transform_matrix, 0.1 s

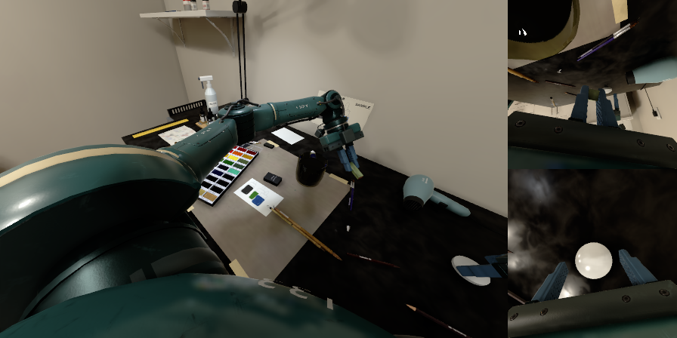R 572 -205 43, 15 26 -96, 86 -51 0, 84. L 592 137 130, -11 -67 -74, 85 -45 28, 14. Base. Head 46 41. Camera 88 60 475, 52 54 -66, 72 -70 0
right matrix: 0.485 0.862 0.146 0.572 0.824 -0.506 0.255 -0.205 0.294 -0.003 -0.956 0.043; gripper: 0.084
left matrix: 0.516 0.850 -0.108 0.592 0.594 -0.446 -0.669 0.137 -0.617 0.281 -0.735 0.130; gripper: 0.014
base: 0.000 0.000 0.000
head: 0.800 0.722

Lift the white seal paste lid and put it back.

right matrix: 0.484 0.863 0.148 0.572 0.824 -0.506 0.254 -0.205 0.294 -0.001 -0.956 0.030
left matrix: 0.516 0.850 -0.108 0.591 0.594 -0.446 -0.669 0.137 -0.617 0.281 -0.735 0.130; gripper: 0.000
